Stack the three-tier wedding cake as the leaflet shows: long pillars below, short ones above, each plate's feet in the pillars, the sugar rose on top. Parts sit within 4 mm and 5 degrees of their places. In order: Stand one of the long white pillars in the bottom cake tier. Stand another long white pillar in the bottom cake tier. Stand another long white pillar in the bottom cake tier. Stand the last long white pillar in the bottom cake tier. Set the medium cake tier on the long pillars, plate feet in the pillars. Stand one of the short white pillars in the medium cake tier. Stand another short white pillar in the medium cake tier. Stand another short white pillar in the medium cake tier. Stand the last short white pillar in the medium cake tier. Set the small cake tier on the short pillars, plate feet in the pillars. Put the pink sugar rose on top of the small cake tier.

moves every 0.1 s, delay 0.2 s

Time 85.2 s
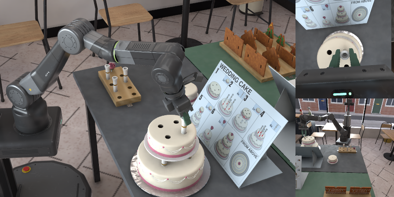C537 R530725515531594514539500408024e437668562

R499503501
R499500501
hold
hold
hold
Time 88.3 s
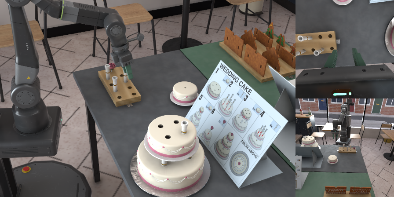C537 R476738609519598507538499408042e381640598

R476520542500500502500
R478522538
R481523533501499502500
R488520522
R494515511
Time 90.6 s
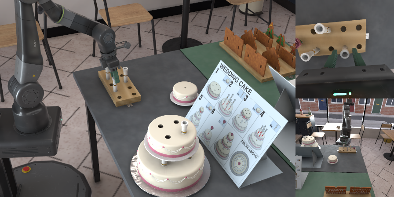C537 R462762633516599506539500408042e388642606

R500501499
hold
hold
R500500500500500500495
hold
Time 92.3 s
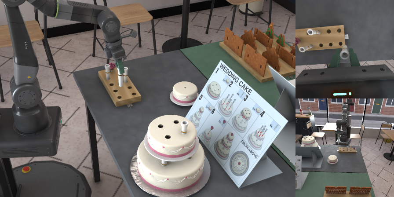C537 R472735610516598507539500408024e378640597

R519481454
R520482453
R520483453
R520484454
R520484454
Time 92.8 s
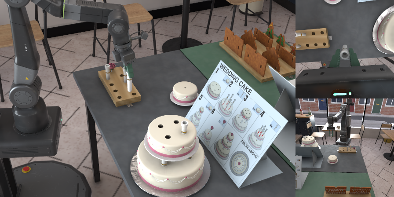C537 R483724584516599507539500408024e385641595

R520485453
R520485453
R520486453
R519487453
R519488452
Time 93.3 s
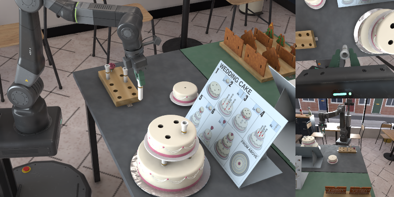C537 R494716559515599507539500408024e400644589

R520488452
R520489453
R519491453
R519492453
R519494453
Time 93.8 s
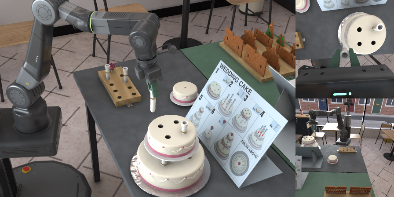C537 R504710535515599507539500408024e414650580

R519498455
R517502459
R511507472
R505509486
R501505496
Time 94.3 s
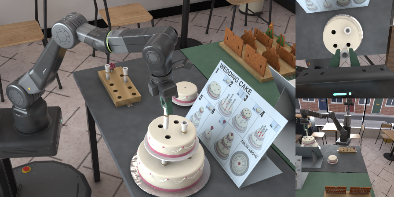C537 R515710509515599507539501408024e433666562

hold
hold
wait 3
R498498502
hold
R498499502
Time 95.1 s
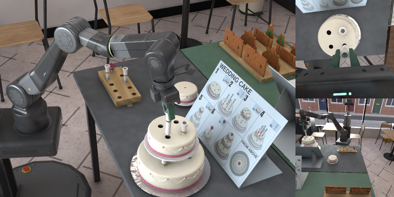C537 R516712508516599506539500408024e434666561

hold
hold
R498502501
R498506501
R498508501
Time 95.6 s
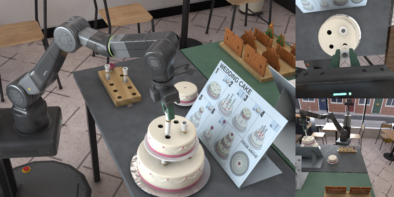C537 R515713508516599507539500408024e434666562

R499509501
R499511501
R499514501
R499520501
R499524501
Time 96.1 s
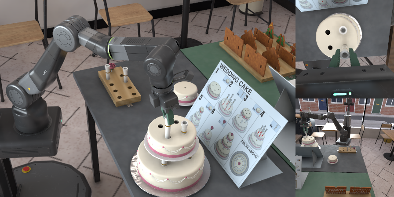C537 R515719508516599507539500408024e433665562

R499520501
R499513501500500500514
R498506501
R499503501
hold
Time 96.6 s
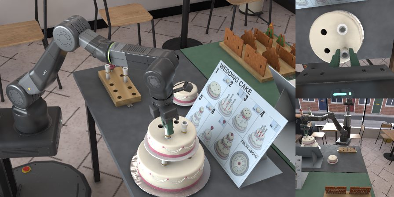C537 R515729508515599507539500408024e433665562

hold
hold
hold
hold
R499492501
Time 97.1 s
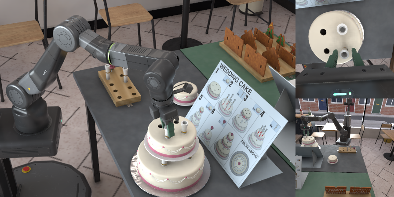C537 R515729508515599507539500408038e433665562

R498484502500500499504
R497477507
R494476515500500500500
R491482530
R487490543
R485497551
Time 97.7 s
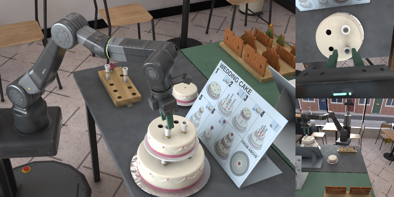C537 R514720513516598507539500408042e429661567

R484501552
R484503551
R484504551
R484505551
R484506551
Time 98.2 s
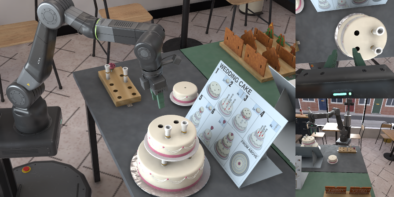C537 R506720540516598506539500408042e414649582

R484507551
R485508551
R485508550
R484509550
R484510550
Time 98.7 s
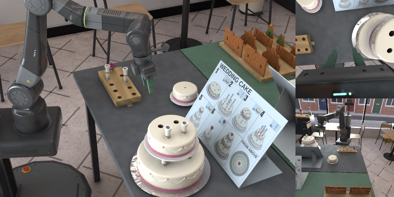C537 R498724568516599506539500408042e401644592

R485510550
R485510550
R485511550
R485512549
R485512549
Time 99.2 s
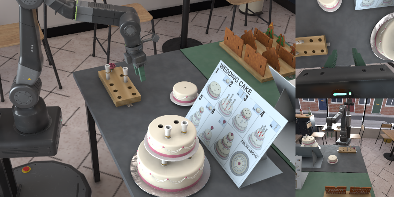C537 R489730596516599506539499408042e392642598

R485513549
R485514548
R485515548
R485516548
R486518548
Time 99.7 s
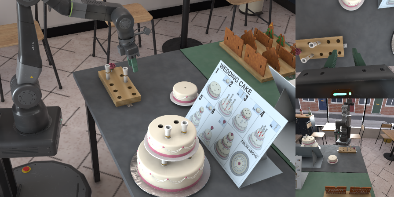C537 R482737620516599506539499408042e389642602

R487519547
R487521543
R488521537
R493519525
R496515513
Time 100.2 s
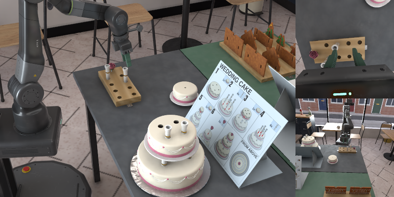C537 R474748648516599506539499408042e393643611

R498507504
R499502500
hold
hold
hold
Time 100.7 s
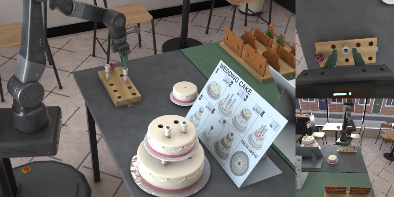C537 R472754653516598507539500408042e395644614

hold
R500499498
hold
hold
R500500499
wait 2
R500503499
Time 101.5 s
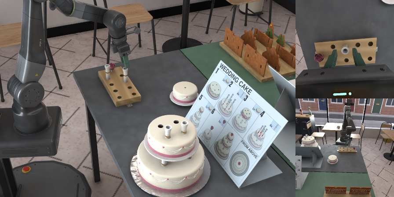C537 R472754653516598507539500408042e395644614

R500508499
R500514499
R500517499
R500515499
R500511499500500500479
R500506499
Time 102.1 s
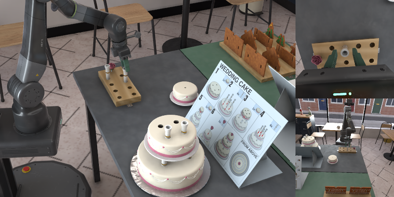C537 R473759653516598507539500408042e398645616

R499503499
hold
hold
R500500500500500500495
hold
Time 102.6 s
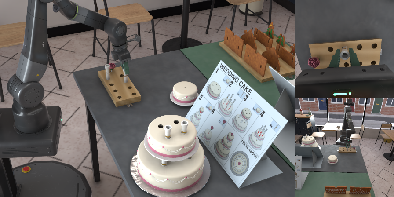C537 R473763653516598507539500408024e399646618

hold
hold
R499493499
R500484498
R501474495
R504467489
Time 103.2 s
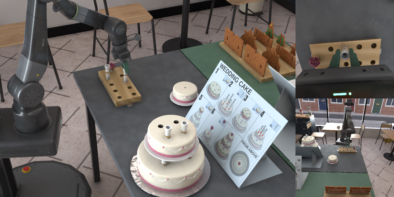C537 R473760653516599506539500408024e398645616

R509466476
R514469465
R517472458
R517475456
R517477456
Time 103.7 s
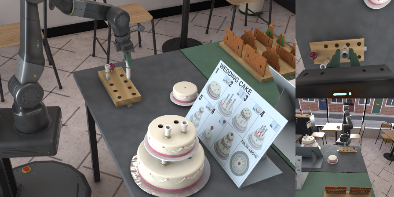C537 R479743638516598507539500408024e392643607

R518479455
R518480455
R518480454
R518481454
R518482454
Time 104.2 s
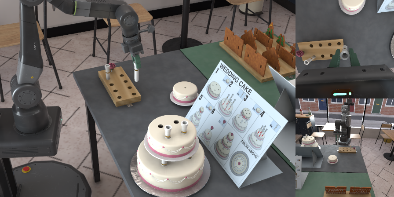C537 R489731614516598507539500408024e393642601

R518482454
R518482454
R518483454
R518484454
R518485453
